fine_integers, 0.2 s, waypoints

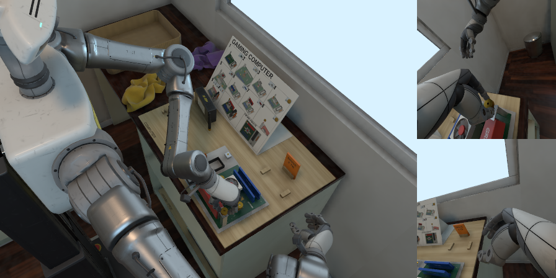R 540 -403 184, 13 76 -64, 99 -17 0, 36, tips 14 24 134, 25 76 135, 6 77 135, -11 78 132. L 380 -232 138, 0 0 -100, -68 73 0, 9, tips 16 -33 134, 17 -67 135, 7 -48 68, -11 -47 60. Base. Camera 81 -602 1133, 33 51 -79, 84 -53 0
54000,-40349,18382,-18673,-15675,-8702,3624,1424,2439,13439,2519,7649,13522,622,7717,13502,-1134,7757,13161,37954,-23181,13837,-11560,29204,33,872,1565,-3259,13355,1656,-6668,13532,723,-4833,6754,-1089,-4678,6012,0,0,0

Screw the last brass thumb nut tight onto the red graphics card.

53999,-40349,18381,-18675,-15673,-8704,3620,1417,2441,13440,2520,7640,13520,620,7712,13501,-1131,7773,13156,37943,-23119,13544,-11569,29228,-138,0,1566,-4860,12855,1889,-5074,13009,719,-4835,6746,-1162,-4621,5991,7,-4,1
